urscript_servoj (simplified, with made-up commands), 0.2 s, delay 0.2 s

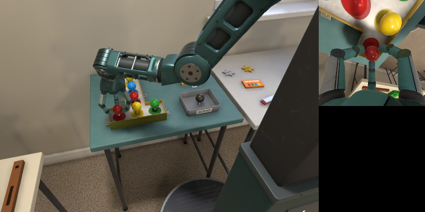R joints -57 20 68 -31 -72 -115, 353 342 78, -9 0 -100, -100 5 9, 44, tips 0 -30 152, 26 15 152, -26 15 152. Torso joints 771. Base. Camera -258 323 637, 71 -18 -68, -25 -97 -1
servoj([-0.9968, 0.3499, 1.1913, -0.5494, -1.2542, -2.0018])
rq_move(180)
set_thumb([0.000, -0.030, 0.152])
set_index([0.026, 0.015, 0.152])
set_middle([-0.026, 0.015, 0.152])
set_torso([0.771])
set_base([0.000, 0.000, 0.0000])

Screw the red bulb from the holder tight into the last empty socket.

servoj([-0.9980, 0.3454, 1.1991, -0.5538, -1.2638, -1.9899])
rq_move(193)
set_thumb([0.000, -0.026, 0.152])
set_index([0.022, 0.013, 0.152])
set_middle([-0.024, 0.014, 0.152])
set_base([0.000, 0.000, -0.0001])
